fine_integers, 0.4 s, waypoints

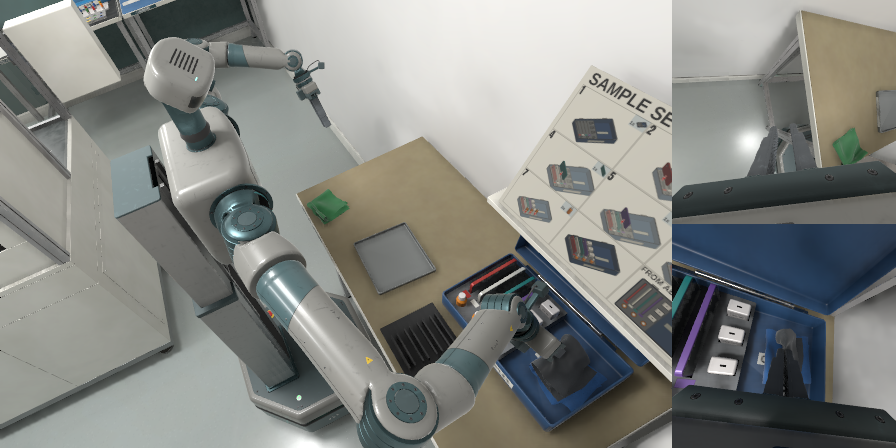R 591 -611 88, 51 -24 -82, 5 -95 31, 3. L 461 469 117, 14 -42 -89, 0 -90 43, 23. Base. Camera 135 -803 1078, 12 63 -77, 90 -40 -18
59057,-61076,8819,27456,1941,7442,306,46073,46915,11723,26938,481,1910,2319,0,0,0

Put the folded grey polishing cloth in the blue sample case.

58932,-59617,6384,27462,1953,7428,320,46052,46898,11735,26928,484,1905,2319,-2,-1,0
